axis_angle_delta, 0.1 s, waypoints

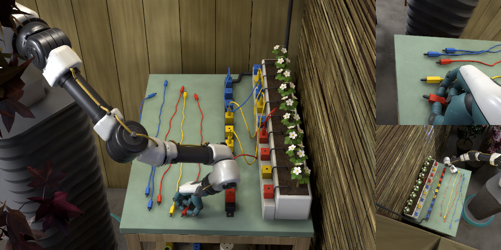R 137 -548 -3, -31 -1 -95, -4 100 0, 1, tips 19 34 106, 20 57 106, 6 43 69, -10 40 62, -21 40 55. Base. Camera -593 -1267 1242, 55 52 -65, 66 -75 -4

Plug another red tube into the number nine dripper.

position: 0.2 0.0 1.2; rotation: -0.45 0.44 0.78 0.6; gripper: 0.0; thumb: 0.0 0.9 -0.4; index: 0.1 -0.8 -0.3; middle: 0.0 0.0 -0.3; ring: 0.0 0.0 -0.3; little: 0.0 0.0 -0.1
base: -0.1 0.0 0.0
